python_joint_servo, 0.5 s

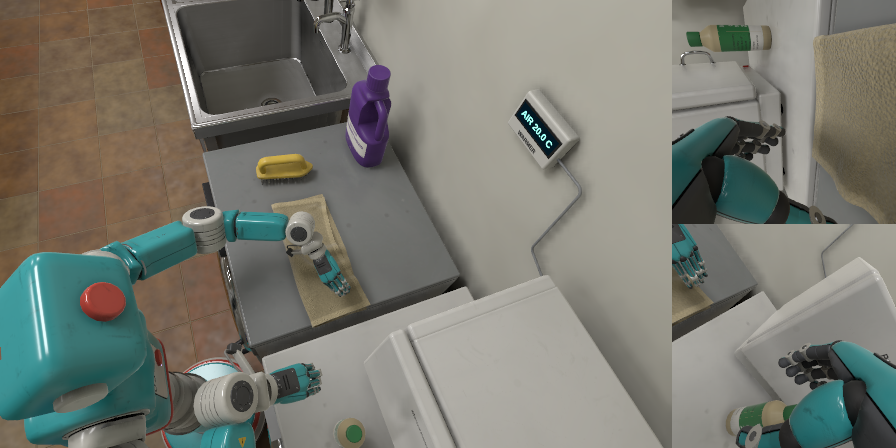R joints 131 53 -97 134 80 -84 82, 313 -106 242, 8 0 -100, 100 0 8, 50, tips 10 1 82, 14 61 83, 3 61 82, -8 61 80, -18 62 71. L joints 64 31 -53 65 94 -57 -97, 476 92 72, 57 -12 -81, 15 99 -4, 63, tips 10 8 81, 14 -70 82, 2 -70 82, -9 -70 80, -19 -68 68. Torso joints 368. Camera 301 -180 906, 23 43 -87, 94 -34 8
right.servo_j([2.294, 0.930, -1.697, 2.343, 1.393, -1.465, 1.427])
right.gripper.move(0.050)
right.move_thumb(0.010, 0.001, 0.082)
right.move_index(0.014, 0.061, 0.083)
right.move_middle(0.003, 0.061, 0.082)
right.move_ring(-0.008, 0.061, 0.080)
right.move_little(-0.018, 0.062, 0.071)
left.servo_j([1.117, 0.544, -0.921, 1.127, 1.644, -0.988, -1.691])
left.gripper.move(0.063)
left.move_thumb(0.010, 0.008, 0.081)
left.move_index(0.014, -0.070, 0.082)
left.move_middle(0.002, -0.070, 0.082)
left.move_ring(-0.009, -0.070, 0.080)
left.move_little(-0.019, -0.068, 0.068)
torso.move(0.368)

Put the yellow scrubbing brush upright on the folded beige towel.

right.servo_j([2.294, 0.930, -1.697, 2.344, 1.393, -1.466, 1.428])
right.gripper.move(0.051)
right.move_thumb(0.010, 0.000, 0.081)
right.move_index(0.014, 0.062, 0.082)
right.move_middle(0.003, 0.061, 0.083)
left.servo_j([1.075, 0.656, -0.905, 1.272, 1.580, -0.901, -1.444])
left.gripper.move(0.052)
left.move_thumb(0.010, -0.001, 0.082)
left.move_index(0.014, -0.062, 0.083)
left.move_middle(0.002, -0.062, 0.082)
left.move_ring(-0.009, -0.062, 0.080)
left.move_little(-0.018, -0.064, 0.070)
